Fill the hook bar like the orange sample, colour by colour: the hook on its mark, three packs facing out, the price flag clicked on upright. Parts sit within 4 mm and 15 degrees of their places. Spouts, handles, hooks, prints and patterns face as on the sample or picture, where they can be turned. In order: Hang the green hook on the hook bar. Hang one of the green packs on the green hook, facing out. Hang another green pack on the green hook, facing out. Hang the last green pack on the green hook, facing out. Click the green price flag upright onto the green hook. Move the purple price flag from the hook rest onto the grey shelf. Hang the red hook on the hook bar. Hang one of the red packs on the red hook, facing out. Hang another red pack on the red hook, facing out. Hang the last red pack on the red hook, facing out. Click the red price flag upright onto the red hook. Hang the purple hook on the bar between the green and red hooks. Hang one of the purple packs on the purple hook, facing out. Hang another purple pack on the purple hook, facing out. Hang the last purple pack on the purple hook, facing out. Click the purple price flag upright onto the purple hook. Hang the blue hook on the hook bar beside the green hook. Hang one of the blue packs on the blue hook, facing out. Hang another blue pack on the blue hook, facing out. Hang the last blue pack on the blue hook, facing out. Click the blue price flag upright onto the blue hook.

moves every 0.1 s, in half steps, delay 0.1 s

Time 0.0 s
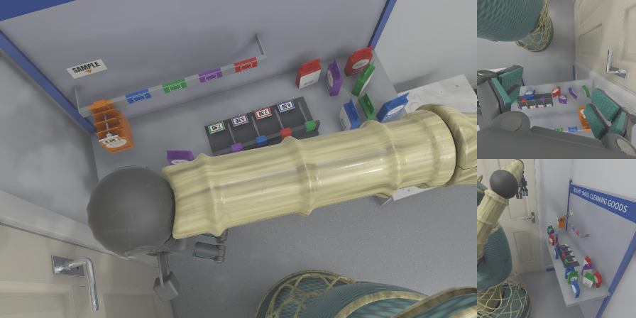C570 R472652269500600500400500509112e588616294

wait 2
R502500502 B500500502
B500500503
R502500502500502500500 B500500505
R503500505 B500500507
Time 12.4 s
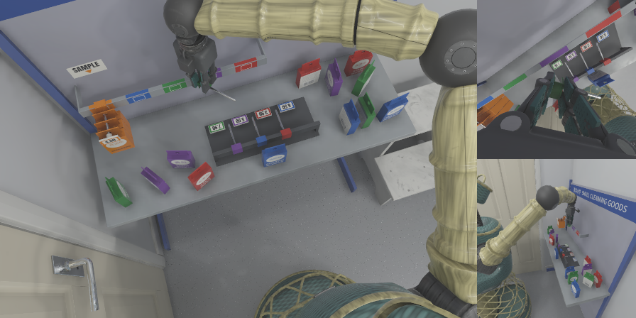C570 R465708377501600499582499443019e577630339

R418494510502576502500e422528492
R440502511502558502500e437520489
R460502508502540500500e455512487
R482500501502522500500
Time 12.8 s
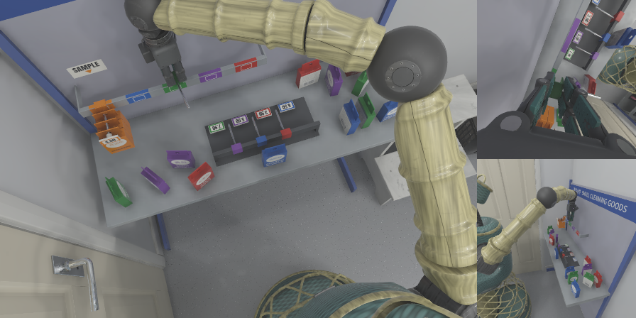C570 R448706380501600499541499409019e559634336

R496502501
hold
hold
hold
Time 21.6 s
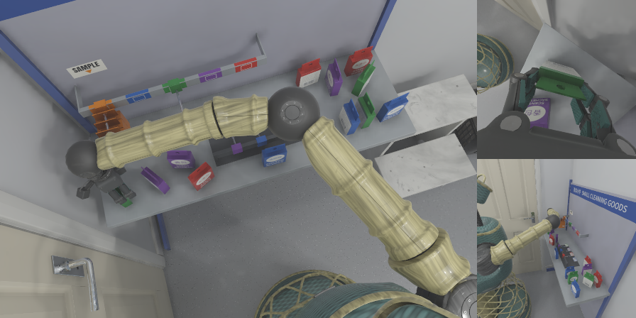C570 R403762322500600500445500584069e520686342

R514422500500518500500
R526404504500534500500
R539398508500550500500
R551404510498562500500
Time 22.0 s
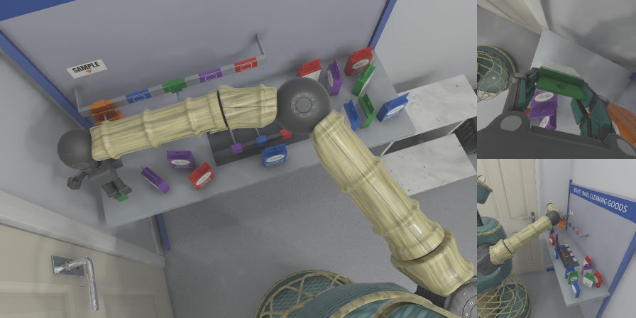C570 R407744323500600500462500592069e524677341

R563414513498570500500e564422507
R568424518500574500500
R573436523500576500500
R579450528498578500500
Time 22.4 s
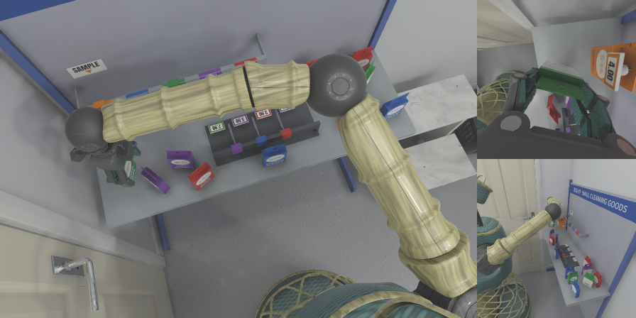C570 R420726326499600501515500599069e538660343

R584466533498578500500
R585480539498578498500
R582502549498576498500
R578522558498572498500
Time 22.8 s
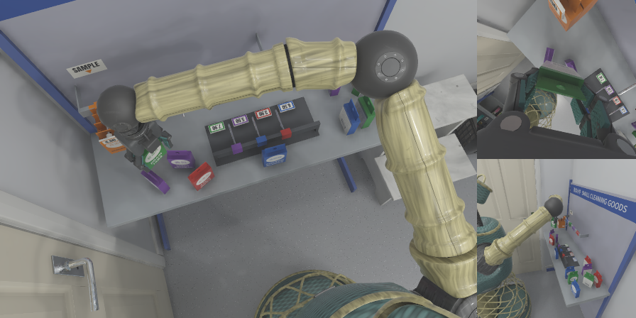C570 R439720334500600500568500574069e556648345

R571540563500562500500
R563548564500550500500
R547544550500536498500
R529532535500522498500
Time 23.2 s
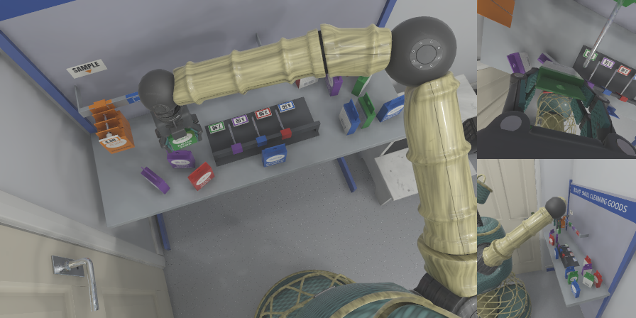C570 R454729347500600500593500538069e571644349

R512516516500510500500
R504504503
hold
hold
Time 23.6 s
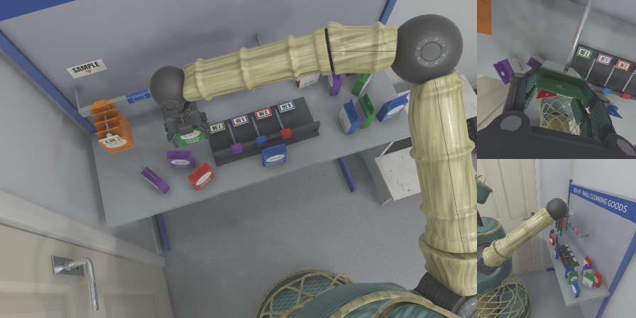C570 R456732350500600500595500531069e574645351

hold
R496502512500500498500
R494502523
R492502525
R492500523500498500500
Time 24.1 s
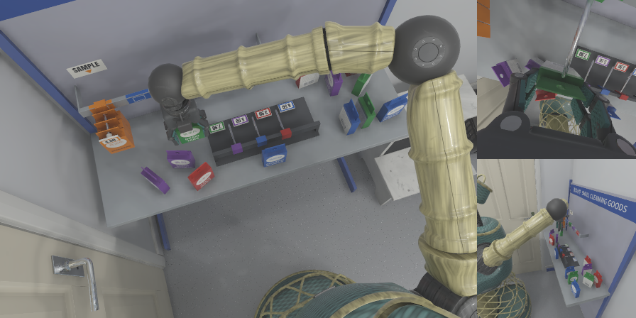C570 R456732353501600500595499531069e573646351

R492498523
R490498527
R488498537
R485498546
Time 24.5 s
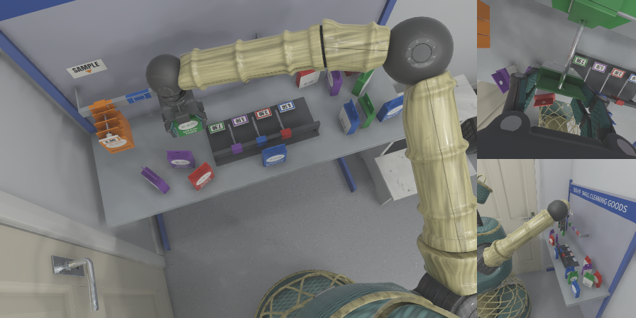C570 R454732358501600499595500532069e571648352

R484498550
R484500550
R486500538
R490502525
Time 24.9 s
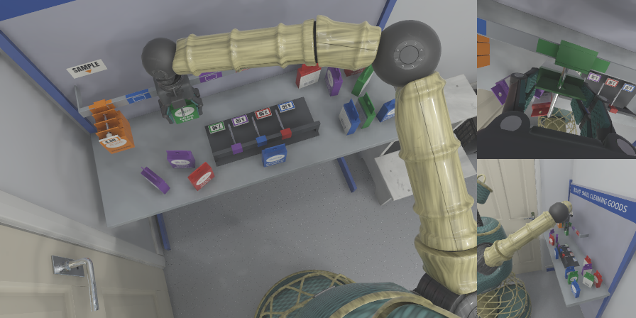C570 R451732369501600499595499532069e568652354

R494502511
hold
R500500500
hold
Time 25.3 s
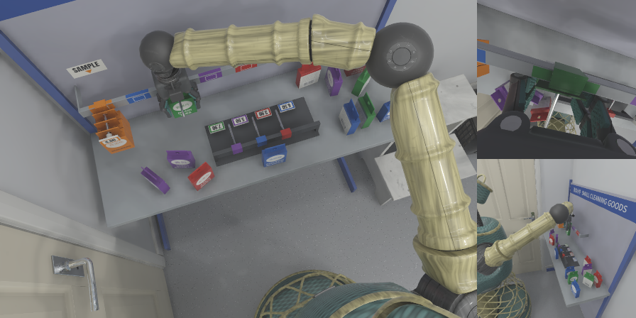C570 R449732373501600499595499532069e566654354

hold
R500500500500500500513
hold
hold
hold
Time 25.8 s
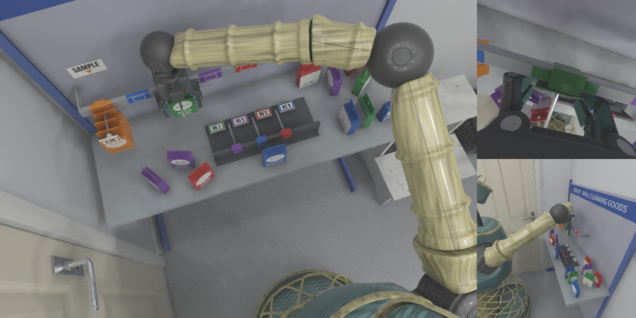C570 R449732373501600499595499532082e566654354

hold
hold
R500478498
R500458498
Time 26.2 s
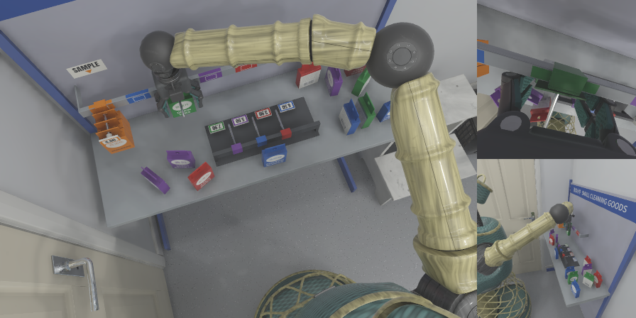C570 R449732373501600499595499532082e566654354

R501456494
R504468488
R508476475
R516480458
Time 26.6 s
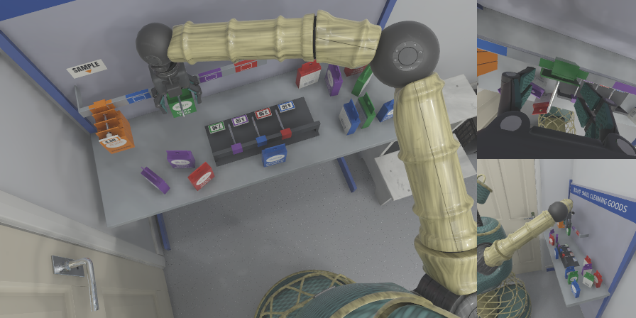C570 R450724372501600500595500532082e568650353

R535480457500490500500
R554482466500480500500
R582486478498468500500
R605492487498460500508
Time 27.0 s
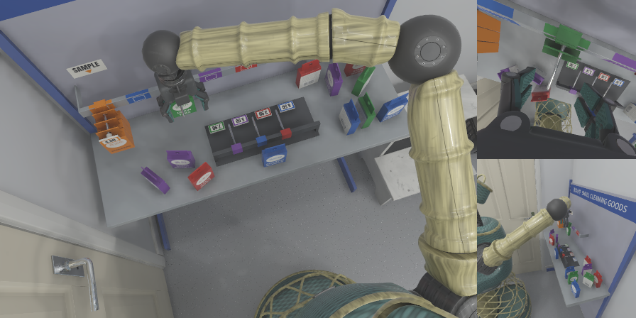C570 R457720363501600500592499539082e576645352

R617500501500458500500
R620510512500458500500
R618518522498460498500
R615524527498462498500
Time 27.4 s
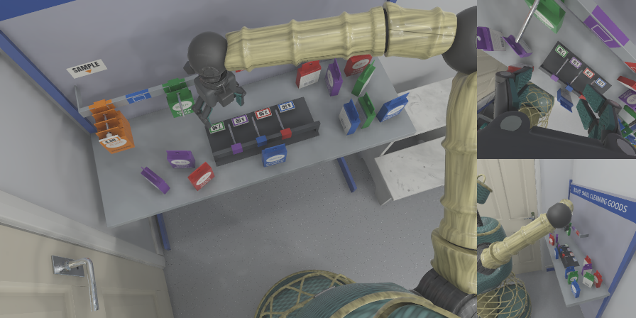C570 R481720363500600501576500565090e601646356

R615526531498464498500
R617528532498466498500
R615530531500468500500
R613530531500468500500
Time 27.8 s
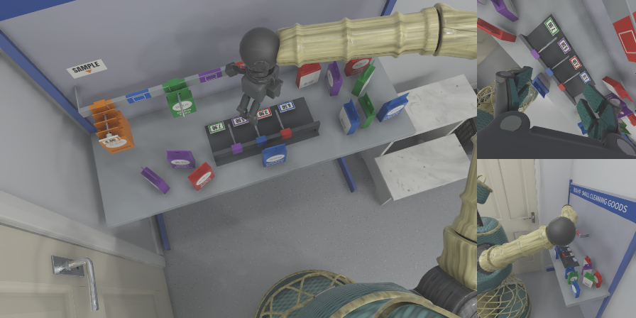C570 R506725369500600500555500583090e626653359

R615530529500468498500
R613530529500468498500e607552490
R613530527500466498500e605556485
R615530527500466498500e604558479
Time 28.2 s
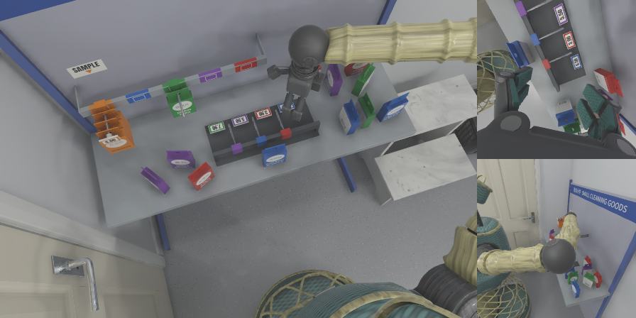C570 R531732375499600500533500594090e651664358

R614530525500466498500
R614528523498466498500
R614528521500464498500
R614528521500464498500
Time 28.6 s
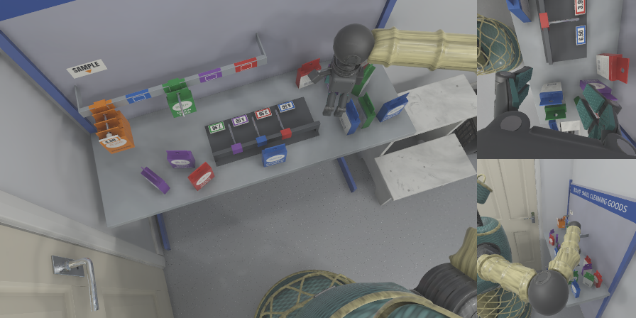C570 R557738381499600500507500600090e674676351

R610526521500462498500
R600524519500462498500
R577518514500470498500
R551512510500478498500
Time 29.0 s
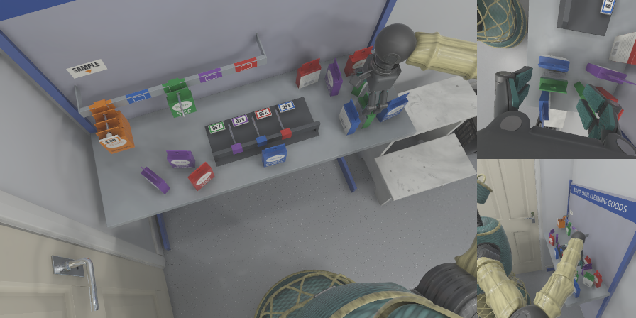C570 R581744385499600500478500598090e693689341

R523506506
R506500501
R500498500
hold
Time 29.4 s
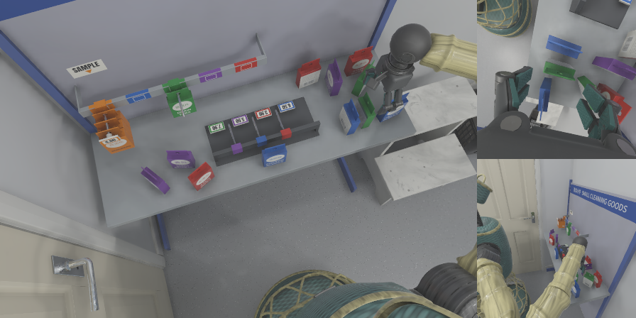C570 R588746386500600500469500595090e698693337

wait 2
R498500498500498500500
R498502498
R500516500
R500534500500500502500
